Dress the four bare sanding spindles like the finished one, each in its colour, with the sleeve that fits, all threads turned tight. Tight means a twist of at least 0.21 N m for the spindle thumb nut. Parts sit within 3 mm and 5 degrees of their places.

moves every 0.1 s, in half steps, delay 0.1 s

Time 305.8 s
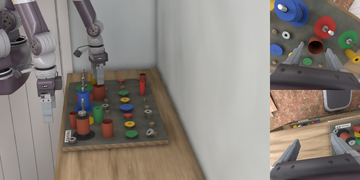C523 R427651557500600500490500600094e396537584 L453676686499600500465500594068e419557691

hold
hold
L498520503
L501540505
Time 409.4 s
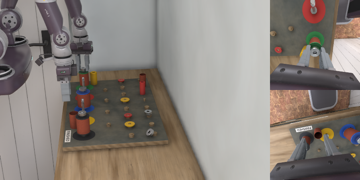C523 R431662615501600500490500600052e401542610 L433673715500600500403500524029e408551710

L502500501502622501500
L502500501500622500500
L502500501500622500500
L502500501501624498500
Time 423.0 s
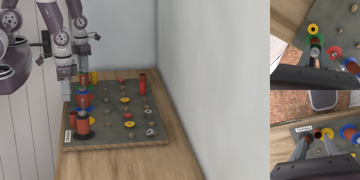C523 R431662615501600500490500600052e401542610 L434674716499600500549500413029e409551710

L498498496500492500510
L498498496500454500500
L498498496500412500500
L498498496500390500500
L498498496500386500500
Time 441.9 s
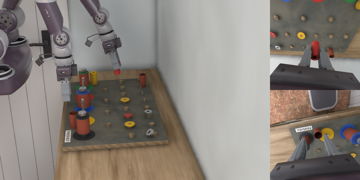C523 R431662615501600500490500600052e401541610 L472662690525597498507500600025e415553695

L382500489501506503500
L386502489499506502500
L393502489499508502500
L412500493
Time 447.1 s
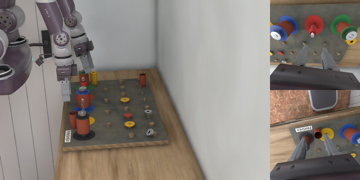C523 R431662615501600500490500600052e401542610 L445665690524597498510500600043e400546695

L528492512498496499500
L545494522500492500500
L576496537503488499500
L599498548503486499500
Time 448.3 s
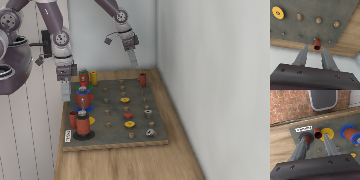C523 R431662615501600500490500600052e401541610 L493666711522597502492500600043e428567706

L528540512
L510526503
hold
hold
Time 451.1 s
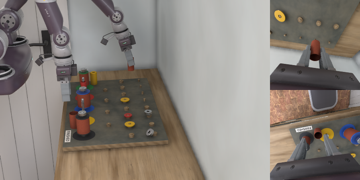C523 R431662615501600500490500600052e401541610 L487665709525597502492500600029e424563705

L399486455499508502500
L399494455501510503500
L397498454501512503500
L395500453499514502500
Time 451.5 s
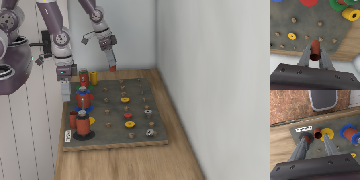C523 R431662615501600500490500600052e401542610 L467662700525597501498499600029e411552700

L395500453499514502500
L401500456498516503500
L410500459498516503500
L427500467499514502500
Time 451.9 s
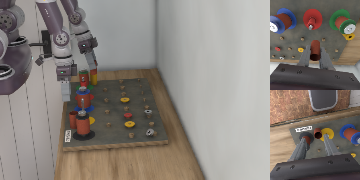C523 R431662615501600500490500600052e401542610 L446662691524597498509500600029e400545696

L449500477500510500500
L470500485
L486502492499502502500
hold
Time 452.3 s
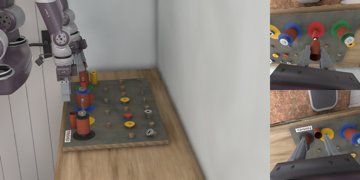C523 R431662615501600500490500600052e401542610 L437662687524597497515500599029e393543694

hold
hold
hold
L498512499
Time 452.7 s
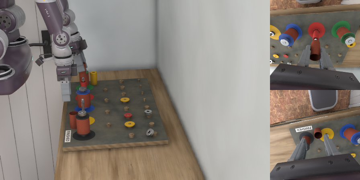C523 R431662615501600500490500600052e401542610 L437662687523597496515500599029e394543694

L500528500
Re502500501 L500530500e515524497
Re503500502 L500522500e504522498
Re503500502 L498514499e498516499
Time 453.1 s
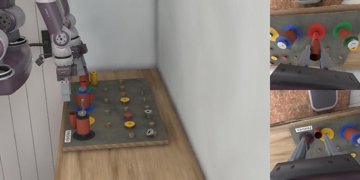C523 R431662615501600500490500600052e401541610 L437667687523597496515500599029e397546694

L497510501
L497510501
L497514501
L500530500
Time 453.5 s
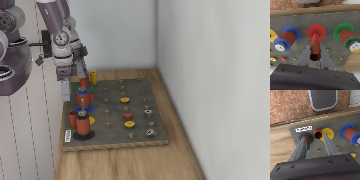C523 R431662615501600500490500600052e402541611 L437670687523597496515500599029e398549694

L500546500
L498556499
L498554499
L499536502
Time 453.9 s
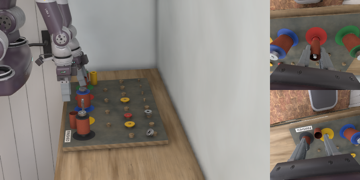C523 R431662615501600500490500600052e402541611 L437680687523597496515500599029e404556693

L499518502
L498506499
Le427528511
Le426526512
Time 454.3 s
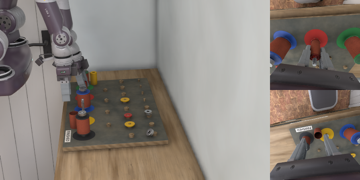C523 R431662615501600500490500600052e402541611 L437684687524597496515500599029e407560692

Le426526512
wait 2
R523498509 L497500501500500500510
R550498518500500500494 L497496501500500500509
R575500525 L500474500
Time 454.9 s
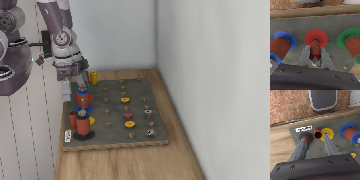C523 R433662616501600500490500600052e403542611 L437684687524597496515500599039e407560692

R584500530 L500450500
R570498527e527514509 L495446504501500503500e477454503
R547498518e510512503 L492454507502498508500e498456503
R535498511 L489460507502498508500
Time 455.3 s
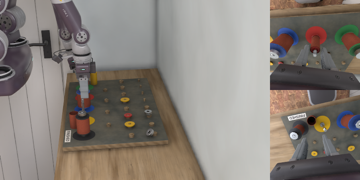C523 R448662621500600500490500600046e411546614 L437676687523597496515500599038e403554693

R532498512 L490464506502498508500
R534500513 L492464507502498508500
R538500515 L487466514501494510500
R542500515 L475472527500490512500
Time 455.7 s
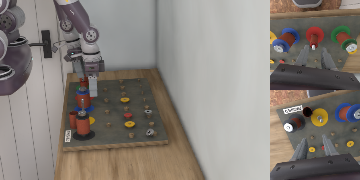C523 R456662624500600500490500600046e415549615 L436669689517599497513500599038e402546694

R546500517 L464480537501486514500
R549502519 L461482542503484515500
R558510520 L454486552503484515500
R574524524 L440490567501482514500
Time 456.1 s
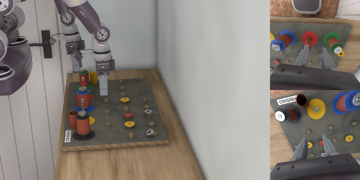C523 R466662627500600500490500600046e421553617 L430664695508600499504500600038e397542698

R581542528 L429496582502486513500
R573562529 L427498589
R555576521 L427500589
R532580512 L425498588502498501500
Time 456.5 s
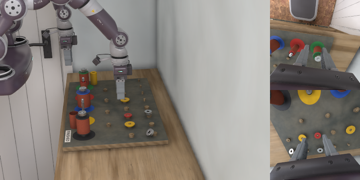C523 R482671633500600500490500600046e433566621 L417662711500600500495501600038e392540706

R516568505 L427498585502496501500
R506550501 L434500577503494502500
R500530500 L447500564503494502500
L461500547
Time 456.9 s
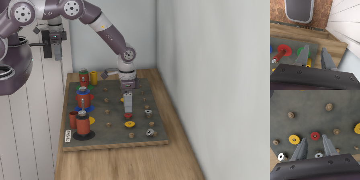C523 R487685635500600500490500600046e439579623 L403662728501600499493501600038e384539715

R498502499 L474498529503498502500
Re506494501 Le495500501
L496498502
hold
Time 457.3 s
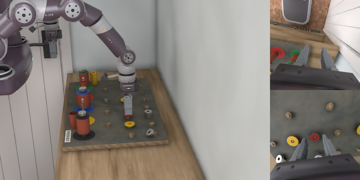C523 R487687635501600500490500600046e440579623 L398662735500600500491500600038e381539718

hold
R498510499
R497520498
R497522498
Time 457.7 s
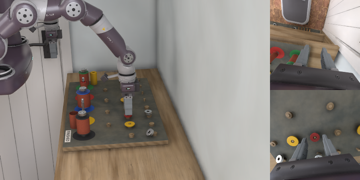C523 R487688635501600500490500600046e440580623 L398662735500600500491500600038e381539718

R499516497
R499510497
R498504499
hold
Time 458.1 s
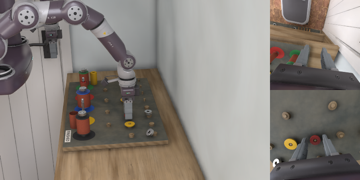C523 R487692635500600500490500600046e441583623 L398662735499600500491500600038e381539718

R498498499500500500480
hold
R498500499
hold
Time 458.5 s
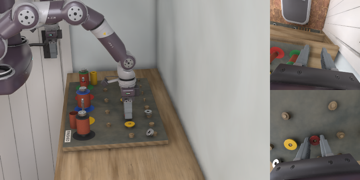C523 R487692635500600500490500600031e441583623 L398662735500600500491500600038e381539718

R498494499
R497474501500500500494
R494448506
R481426517
R466416531e483464506 Le508498509
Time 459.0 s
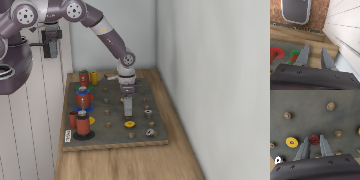C523 R487687635501600500490500600031e440579623 L398662735499600500491500600038e381539718

R451424548
R438440563
R430460573
R428474576
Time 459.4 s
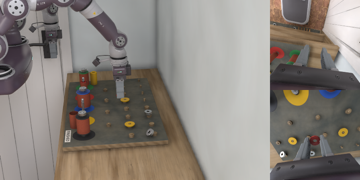C523 R477672645501600500490500600031e430566627 L398662735499600500491500600038e382538719

R426486575
R425492577
R424496579
R421498579
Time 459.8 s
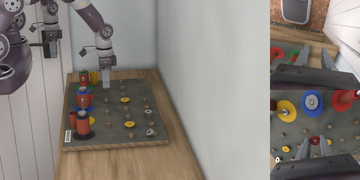C523 R463669661501600500490500600031e421561636 L398662735499600500491500600038e382538719

R424500579
R426500575
R432500569
R440500560
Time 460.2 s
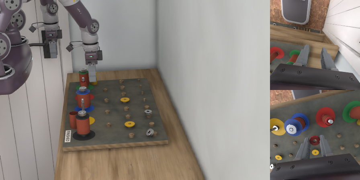C523 R448669677501600500490500600031e413560645 L398662735499600500491500600038e382538719

R455500546
R469500529
R486500513
hold
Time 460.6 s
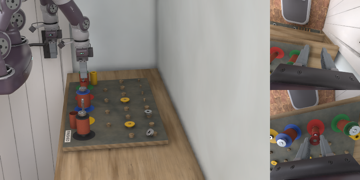C523 R438669688500600500490500600031e408561651 L398662735500600500491500600038e382538719

R498498499
hold
hold
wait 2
R499498495
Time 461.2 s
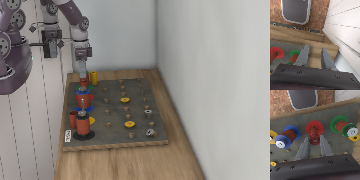C523 R437669688500600500490500600031e408561651 L398662735500600500491500600038e382538719

hold
hold
hold
R498504499
R499508497
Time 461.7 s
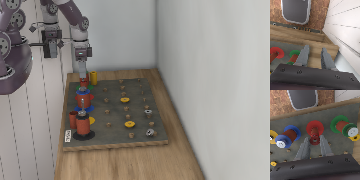C523 R437669688500600500490500600031e407561651 L398662735500600500491500600038e382538719

R499510497501500498500
R499510497
R498510499
R498512499
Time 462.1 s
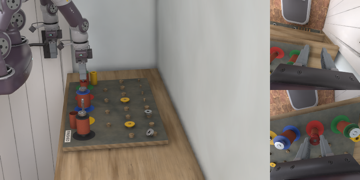C523 R438671688501600501490500600031e408562651 L398662735500600500491500600038e382538719

R499516497
R499520497
R499516497
R498508499
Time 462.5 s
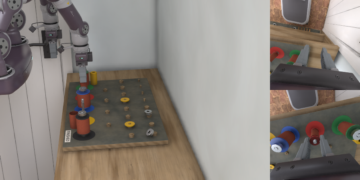C523 R438675688501600500490500600031e409564652 L398662735500600500491500600038e382538719

R498502499
hold
hold
R499500497500500500510
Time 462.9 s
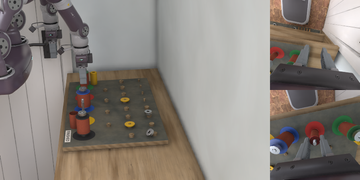C523 R438676688501600501490499600031e409565653 L398662735500600500491500600038e382538719

hold
hold
hold
R499484497
R500460496500498500500
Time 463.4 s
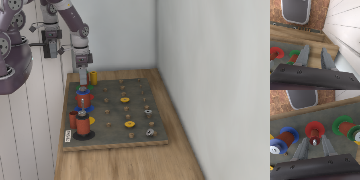C523 R438676688501600501490499600041e409565653 L398662735500600500491500600038e382538719

R520448482500496500503
R549454459
R574470441500498500500
R583486433500496500500
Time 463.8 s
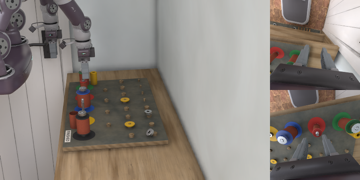C523 R442667684501600501489499599044e410560648 L398662735500600500491500600038e382538719

R586494432
R587498430498498499500
R587498430498496499500
R587500430498494499500
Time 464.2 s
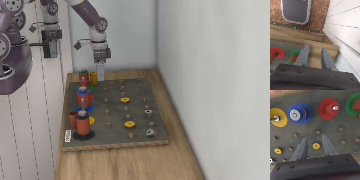C523 R460665670500600501487499599044e419561640 L398662735500600500491500600038e382538719

R590502430499494497500
R590502432501494491500
R590506432501492487500
R591512431503492483500
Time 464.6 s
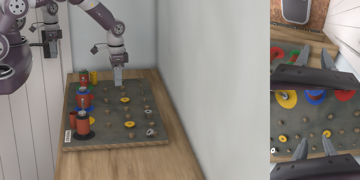C523 R479666656502600501482499598044e428565633 L398662735500600500491500600038e382538719

R589520434504490481500
R588530436505488480500
R576542445504486481500
R560554456504486481500
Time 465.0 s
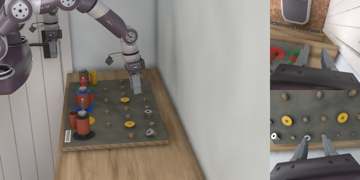C523 R498670643513599504475499597044e436572625 L398662735500600500491500600038e382538719

R538554474502486485500
R517546487502488489500
R505528496502492492500
hold
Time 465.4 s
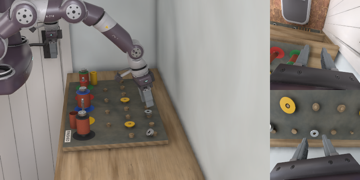C523 R507679636521597507467500594044e441581620 L398662735500600500491500600038e382538719

hold
hold
R498514499
R498528499
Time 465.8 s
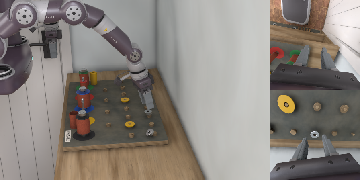C523 R507682636523597509465500594044e441582620 L398662735500600500491500600038e382538719

R498534499
R500530500
R498522499
R497514498
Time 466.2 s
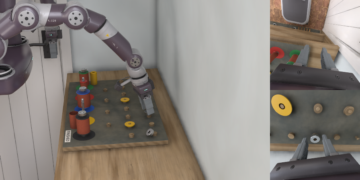C523 R507688636523597509465500594044e443587620 L398662735499600500491500600038e382538719

R498504499
hold
hold
R498498499500500500479
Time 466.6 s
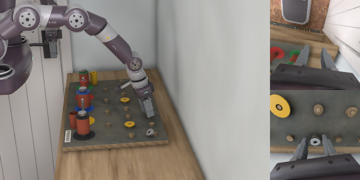C523 R507690636523597509465500594044e443588621 L398662735500600500491500600038e382538719

hold
hold
hold
R498494499
R498472499500502500500
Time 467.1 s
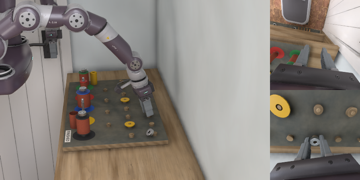C523 R507690636523597509465500594029e443588621 L398662735499600500491500600038e382538719

R494446503
R478424515
R459418527
R439426541500496500500
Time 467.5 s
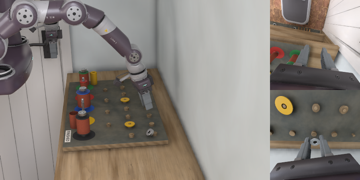C523 R506681638524597509466500594029e440580621 L398662735499600500491500600038e382538719

R425442553499494502500
R414462561501490503500
R410474563501488503500
R410484563502486501500
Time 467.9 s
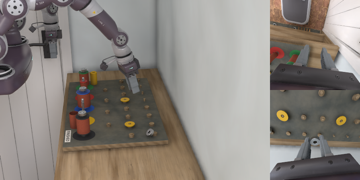C523 R491669648524597509462500592029e430566626 L398662735499600500491500600038e382538719

R409490565500482500500
R406496566499478502500
R406496566501474503500
R409498565501474503500
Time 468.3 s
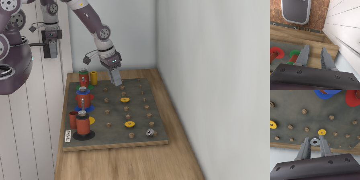C523 R473667662523597512451501587029e420559633 L398662735499600500491500600038e382538719

R407500564502472501500
R406500566502470501500
R407498564502470501500
R417498558499474502500
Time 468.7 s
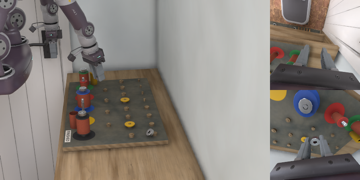C523 R457667674520597515437501577029e411556639 L398662735499600500491500600038e382538719

R427500550499476502500
R446500538502482501500
R465500524502488501500
R482498511
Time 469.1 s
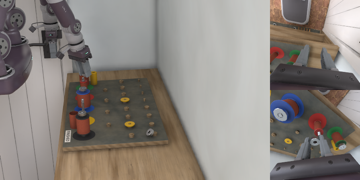C523 R440667686517597518423501564029e404555644 L398662735499600500491500600038e382538719

R492498502
hold
hold
R499504497
